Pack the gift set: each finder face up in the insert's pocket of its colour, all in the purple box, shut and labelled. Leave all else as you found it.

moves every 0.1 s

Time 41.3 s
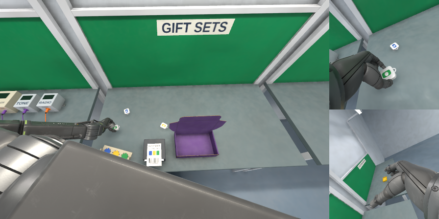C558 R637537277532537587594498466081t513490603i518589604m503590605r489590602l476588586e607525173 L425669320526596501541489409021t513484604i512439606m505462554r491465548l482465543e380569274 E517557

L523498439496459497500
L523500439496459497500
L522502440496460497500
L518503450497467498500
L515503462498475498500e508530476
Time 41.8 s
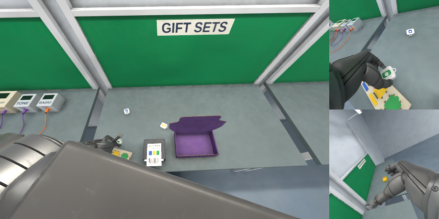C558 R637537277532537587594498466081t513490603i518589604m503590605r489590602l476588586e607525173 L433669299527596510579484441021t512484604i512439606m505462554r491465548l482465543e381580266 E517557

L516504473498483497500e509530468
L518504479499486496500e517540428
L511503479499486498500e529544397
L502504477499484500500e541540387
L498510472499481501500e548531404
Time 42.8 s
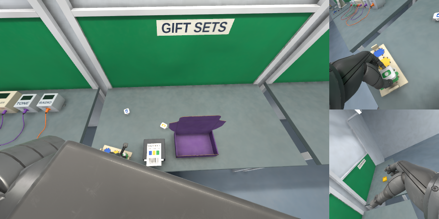C558 R637537277532537587594498466081t513490603i518589604m503590605r489590602l476588586e607525174 L440677283525595519595480476021t512484604i512439606m505462554r491465548l482465543e402603219 E517557

hold
hold
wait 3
L499501501
L499501502
hold
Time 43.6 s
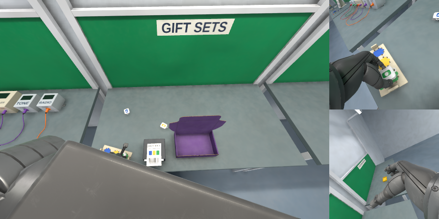C558 R637537277532537587594498466081t513490603i518589604m503590605r489590602l476588586e607525174 L440677283525595519595480476021t512484604i512439606m505462554r491465548l482465543e403603219 E517557

hold
hold
L500502500e503501498
L500505500499501500500e506502495
L501509500499502500500e509504493
L501511500e510505493
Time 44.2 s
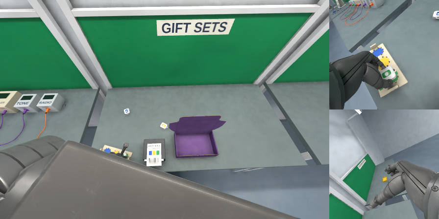C558 R637537277532537587594498466081t513490603i518589604m503590605r489590602l476588586e607525174 L440679283525595518595479475021t512484604i512439606m505462554r491465548l482465543e404604218 E517557

L501510500e508504495
L500508500e505503497
L499505501e502501499
L498504501e501501500
hold
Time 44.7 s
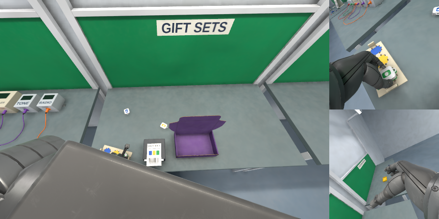C558 R637537277532537587594498466081t513490603i518589604m503590605r489590602l476588586e607525174 L440682283526595518594479474021t512484604i512439606m505462554r491465548l482465543e406605217 E517557

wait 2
Lt501494499i501506499
Lt500498500i500502500
Lt500501500i500499500
Lt500501500i500499500
Lt500502500i500498500
Lt500502500i500498500
Lt500503500i500497500
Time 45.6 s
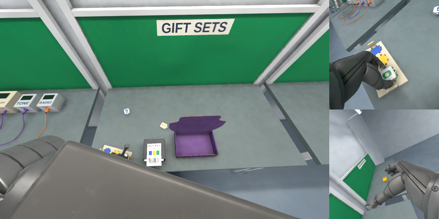C558 R637537277532537587594498466081t513490603i518589604m503590605r489590602l476588586e607525174 L440682283526595518594479474024t512486604i512436606m505462554r491465548l482465543e407605217 E517557

Lt500501500m500501503r500500501l500501502
hold
Lr500500502
Lm500500503r500500503l501501503
Lm500500504r500500503l501501503
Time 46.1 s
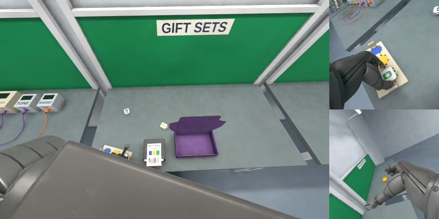C558 R637537277532537587594498466081t513490603i518589604m503590605r489590602l476588586e607525174 L440682283526595518594479474026t512488604i512434606m505463557r491465549l481466545e407605217 E517557

Lm500500504r500500503l501501503
L500496500m500500503
L500490500500501499500r500500502l500500502
L500475500500502499500e500492488
L501462502500505500500e505490479
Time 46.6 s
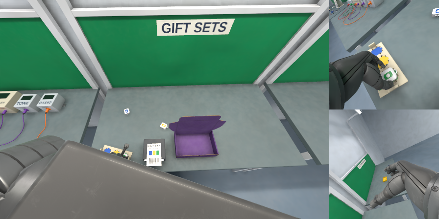C558 R637537277532537587594498466081t513490603i518589604m503590605r489590602l476588586e607525174 L440679283526595517594479474026t512488604i512434606m505463562r491465554l482467550e406604216 E517557

L507453507501516502500r500501501e507490477
L514451514502528503500e506492483
L525456525503537504500e507502495
L536462536503541504500r500500501e513516508
L547471546504542504500e514530528
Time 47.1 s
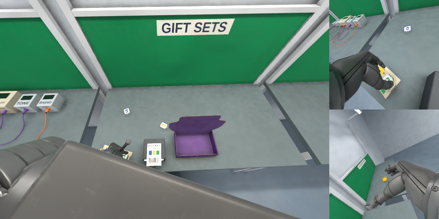C558 R637537277532537587594498466081t513490603i518589604m503590605r489590602l476588586e607525174 L445663288528596510583482446026t512488604i512434606m505463562r491466555l482467550e409603211 E517557

L555478553504543503500e509536550
L560486557505542503500e505537567
L562492558505541502500e505533578
L562499559505541501500
L562505559505541501500
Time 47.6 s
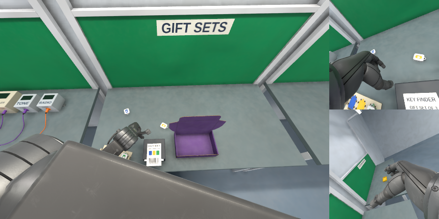C558 R637537277532537587594498466081t513490603i518589604m503590605r489590602l476588586e607525173 L471656311526597499534490407026t512488604i512434606m505463562r491466556l482467550e413617236 E517557

L559513556505542500500
L556520552505542500500
L548528545505543499500
L538534536505542498500
L524534525504536497500
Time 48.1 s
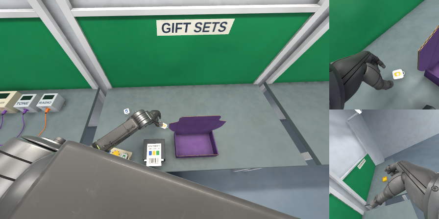C558 R636537277532537587594498466081t513490603i518589604m503590605r489590602l476588586e607525173 L493664330521597491476496403026t512488604i512434606m505463562r491466556l482467550e418620265 E517557

L513531515503528497500
L505521507502517498500
L501511503
hold
hold
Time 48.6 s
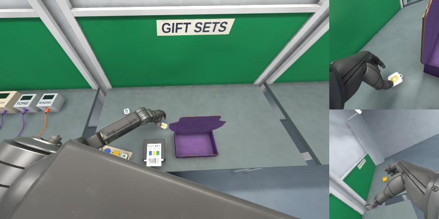C558 R636537277532537587594498466081t513490603i518589604m503590605r489590602l476588586e607525173 L497673334521597488452500412026t512488604i512434606m505463562r491466556l482467550e418617273 E517557

hold
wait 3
L498499498
hold
hold
hold
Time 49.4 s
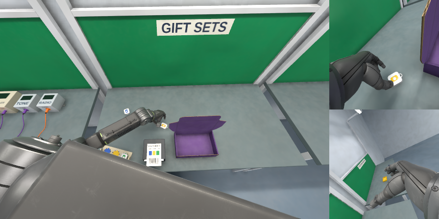C558 R637537277532537587594498466081t513490603i518589604m503590605r489590602l476588586e607525173 L496673334521597488452500412026t512488604i512434606m505463562r491466556l482467550e417617273 E517557

L499500499
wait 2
L500505499t500504500i500496500
L501512498
L502520497
L503525497
L502524497
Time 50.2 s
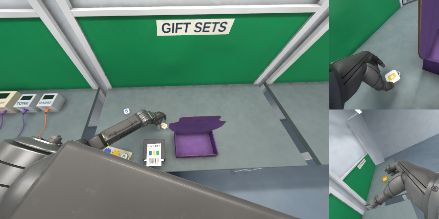C558 R637537277532537587594498466081t513490603i518589604m503590605r489590602l476588586e607525173 L497678333521597488452499412032t512491604i512430606m505463562r491466556l482467550e419618273 E517557

L501519498
L500514498
L500511499
L499509499
L499507499
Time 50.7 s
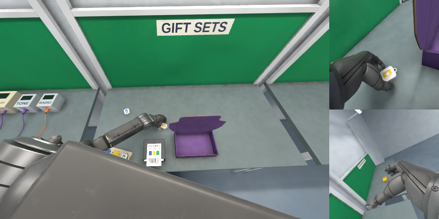C558 R637537277532537587594498466081t513490603i518589604m503590605r489590602l476588586e607525173 L498684333521597488452499412032t512491604i512430606m505463562r491466556l482467550e422620272 E517557

hold
hold
hold
Lt500496500i500502500
Lt500494500i500504500
hold
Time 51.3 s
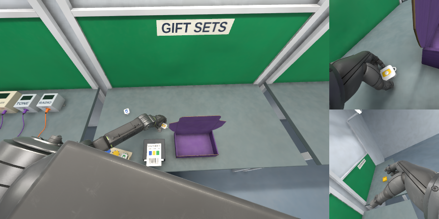C558 R637537277532537587594498466081t513490603i518589604m503590605r489590602l476588586e607525173 L498686333521597488452500412029t512489605i512431606m505463562r491466556l482467550e422620272 E517557

Lt500495500i500504500
Lt500496500i500505500
Lt500496500i500505500
Lt500496500i500506500
Lt500496500i500507500
Lt500498499i500505499
L499500499t500493498i501509498m500500498r500500498l501500498
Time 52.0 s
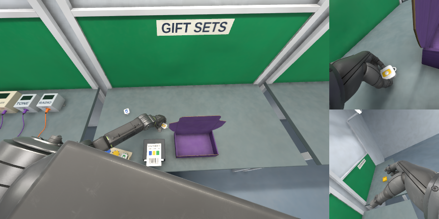C558 R637537277532537587594498466081t513490603i518589604m503590605r489590602l476588586e607525173 L498685333521597488452500412021t513483605i512437606m505463562r491466556l482467550e422620272 E517557

Lm500500497
L500499499t501491499r500500498
Lt501494499i501505499m500500497r500500498l501500498
Lt501495500r500500498l500500498
Lm500500498r500500498
L499499500r500499498l500499499
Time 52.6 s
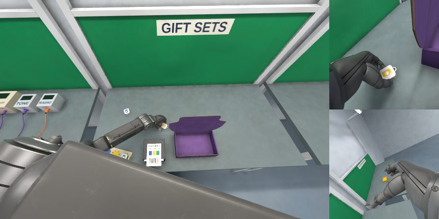C558 R637537277532537587594498466081t513490603i518589604m503590605r489590602l476588586e607525173 L498685333521597488452499412021t513483604i513438605m505463558r491466552l482467547e422620272 E517557

Lt500494499i500505500
hold
L499498499
L499492499
L499483499
